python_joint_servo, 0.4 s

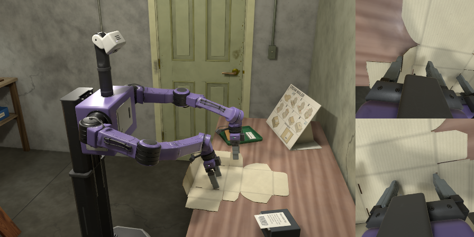R joints 82 22 81 82 -89 -82 91, 590 -53 838, 32 0 -95, -1 -100 0, 94. L joints 87 15 84 45 -57 -90 55, 671 123 889, 8 -12 -99, -3 -99 12, 65. Torso joints 736. Base. Camera 721 -1456 1736, -20 90 -38, 98 21 -3
right.servo_j([1.438, 0.379, 1.414, 1.438, -1.559, -1.437, 1.590])
right.gripper.move(0.094)
left.servo_j([1.515, 0.258, 1.466, 0.793, -0.997, -1.573, 0.962])
left.gripper.move(0.065)
torso.move(0.736)
base.move(0.000, 0.000, 0.000)

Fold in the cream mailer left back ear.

right.servo_j([1.412, 0.372, 1.407, 1.409, -1.576, -1.406, 1.556])
left.servo_j([1.480, 0.350, 1.495, 0.800, -0.966, -1.523, 0.844])
